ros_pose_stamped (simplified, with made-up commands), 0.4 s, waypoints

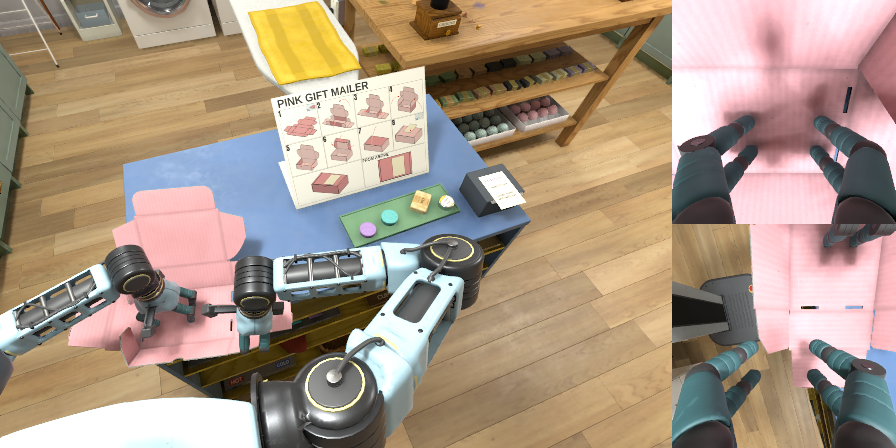R 300 -127 876, 2 17 -98, 99 -14 0, 52, tips 18 -34 131, 19 34 131, -19 34 131, -19 -35 131. L 408 51 817, 1 0 -100, 15 99 0, 60, tips 19 39 131, 19 -38 131, -19 -38 131, -19 38 131. Base. Camera 26 -212 1627, 53 -17 -83, -27 -96 2
right_pose: {position: {x: 0.2999, y: -0.1266, z: 0.8759}, orientation: {x: -0.753, y: -0.652, z: -0.066, w: 0.057}}
right_gripper: {position: 0.0519}
right_thumb: {thumb_x: 0.0182, thumb_y: -0.0341, thumb_z: 0.1309}
right_index: {index_x: 0.0186, index_y: 0.0340, index_z: 0.1306}
right_middle: {middle_x: -0.0186, middle_y: 0.0341, middle_z: 0.1310}
right_ring: {ring_x: -0.0186, ring_y: -0.0345, ring_z: 0.1310}
left_pose: {position: {x: 0.4083, y: 0.0509, z: 0.8173}, orientation: {x: 0.077, y: 0.997, z: 0.000, w: 0.003}}
left_gripper: {position: 0.0604}
left_thumb: {thumb_x: 0.0187, thumb_y: 0.0385, thumb_z: 0.1313}
left_index: {index_x: 0.0186, index_y: -0.0380, index_z: 0.1311}
left_middle: {middle_x: -0.0186, middle_y: -0.0376, middle_z: 0.1312}
left_ring: {ring_x: -0.0186, ring_y: 0.0377, ring_z: 0.1314}
base: {forward: 0.0000, left: 0.0000, turn_left: 0.000}

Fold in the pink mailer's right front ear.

right_pose: {position: {x: 0.2900, y: -0.1284, z: 0.8276}, orientation: {x: -0.753, y: -0.652, z: -0.068, w: 0.058}}
right_gripper: {position: 0.0394}
right_thumb: {thumb_x: 0.0182, thumb_y: -0.0303, thumb_z: 0.1304}
right_index: {index_x: 0.0186, index_y: 0.0292, index_z: 0.1301}
right_middle: {middle_x: -0.0186, middle_y: 0.0291, middle_z: 0.1304}
right_ring: {ring_x: -0.0186, ring_y: -0.0295, ring_z: 0.1304}
left_pose: {position: {x: 0.4077, y: 0.0518, z: 0.8085}, orientation: {x: 0.073, y: 0.997, z: 0.000, w: 0.002}}
left_gripper: {position: 0.0575}
left_thumb: {thumb_x: 0.0187, thumb_y: 0.0356, thumb_z: 0.1312}
left_index: {index_x: 0.0186, index_y: -0.0381, index_z: 0.1319}
left_middle: {middle_x: -0.0186, middle_y: -0.0396, middle_z: 0.1314}
left_ring: {ring_x: -0.0186, ring_y: 0.0390, ring_z: 0.1319}
